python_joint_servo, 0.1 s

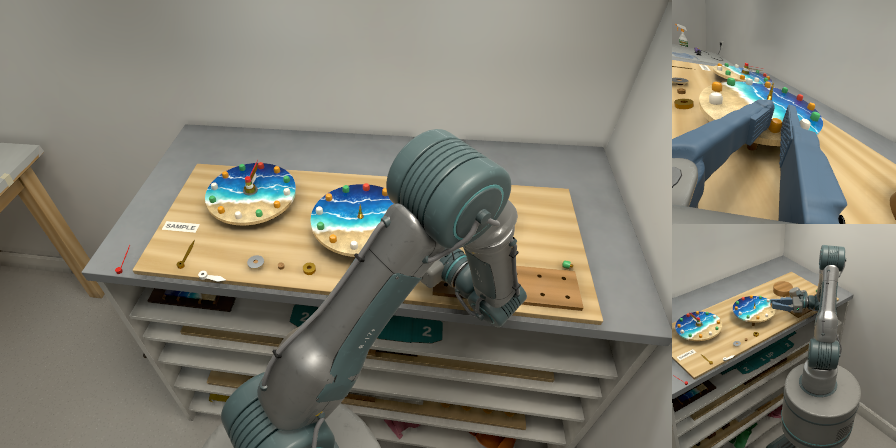R joints 45 35 125 84 90 20, 493 -117 86, 63 77 -4, 77 -63 0, 14. Torso joints 49. Base. Camera -201 -171 789, 68 19 -71, 21 -98 -5
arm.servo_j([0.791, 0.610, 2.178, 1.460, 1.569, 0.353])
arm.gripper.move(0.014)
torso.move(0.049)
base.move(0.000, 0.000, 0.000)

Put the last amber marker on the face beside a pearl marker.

arm.servo_j([0.792, 0.608, 2.177, 1.460, 1.570, 0.357])
arm.gripper.move(0.011)
